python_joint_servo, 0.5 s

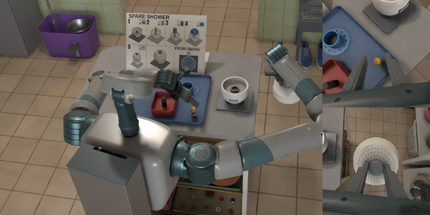R joints 95 57 -80 108 -109 88 -137, 684 -372 241, 47 -10 -88, 7 -99 15, 37. L joints 68 25 -71 124 -131 96 64, 582 20 102, 47 -20 -86, -39 -92 0, 45. Torso joints 655. Base. Camera -765 -624 1537, 62 37 -70, 42 -90 -11
right.servo_j([1.653, 0.996, -1.405, 1.879, -1.902, 1.543, -2.392])
right.gripper.move(0.037)
left.servo_j([1.178, 0.443, -1.236, 2.168, -2.292, 1.681, 1.113])
left.gripper.move(0.045)
torso.move(0.655)
base.move(0.000, 0.000, 0.000)

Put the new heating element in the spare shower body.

right.servo_j([1.653, 0.997, -1.405, 1.880, -1.902, 1.543, -2.392])
right.gripper.move(0.027)
left.servo_j([1.117, 0.451, -1.276, 2.141, -2.370, 1.626, 1.095])
